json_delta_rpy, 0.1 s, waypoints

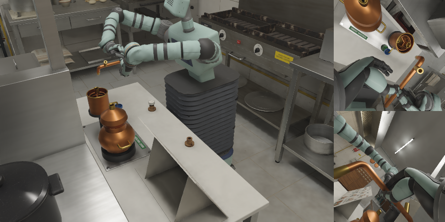R 521 71 359, 6 82 -56, -7 57 82, 9, tips 12 27 104, 16 48 105, 4 49 104. L 562 144 367, -8 -99 -9, -6 -9 99, 35, tips 12 -16 104, 18 -63 105, 3 -63 105. Base. Camera 998 1373 927, -40 -74 -54, -87 50 -3

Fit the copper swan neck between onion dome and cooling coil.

{"right": {"position": {"x": 0.4, "y": -0.3, "z": -0.1}, "rotation": {"roll": 0.0, "pitch": -0.1, "yaw": 0.0}, "grip": 0.00, "thumb": {"thumb_x": 2.0, "thumb_y": 31.0, "thumb_z": -14.0}, "index": {"index_x": 0.0, "index_y": -21.0, "index_z": -10.0}, "middle": {"middle_x": -0.3, "middle_y": -8.6, "middle_z": -4.3}}, "left": {"position": {"x": -1.5, "y": -26.8, "z": -5.9}, "thumb": {"thumb_x": 0.0, "thumb_y": 0.2, "thumb_z": 0.0}, "middle": {"middle_x": 0.0, "middle_y": 1.0, "middle_z": 0.0}}, "base": {"forward": 0.1, "left": 0.0, "turn_left": 0.0}}
